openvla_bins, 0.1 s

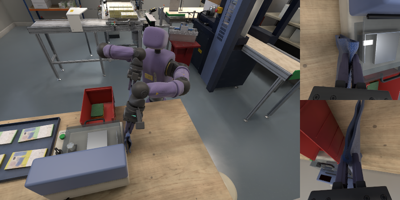R -101 -64 767, -28 91 29, 94 20 26, 8. L -87 122 582, -30 88 38, -94 -20 -27, 5. Camera 661, 5 -71 -70

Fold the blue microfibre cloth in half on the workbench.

128 128 128 128 128 128 19 129 129 128 128 128 128 21
